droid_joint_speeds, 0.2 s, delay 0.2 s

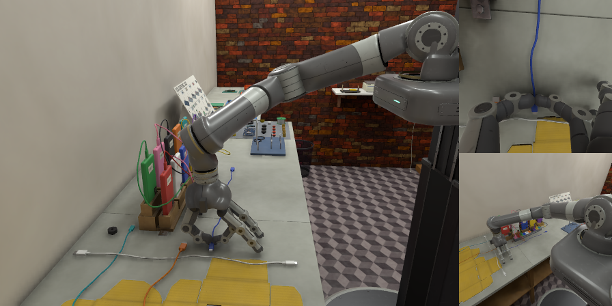R joints 28 110 83 82 105 -99 95, 624 170 809, -6 1 -100, -99 14 6, 0, tips 0 -13 157, 30 117 163, 0 7 160, -30 117 163. Torso joints 909. Base. Camera 583 951 1338, 0 -94 -34, -100 1 -1

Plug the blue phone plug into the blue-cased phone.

[0.00, -0.06, 0.00, 0.04, 0.06, -0.02, 0.03, 1.00, 0.000, 0.005, -0.002, 0.000, -0.008, 0.005, 0.000, -0.005, -0.002, 0.000, -0.005, 0.003, 0.000, 0.000, 0.000, 0.00]
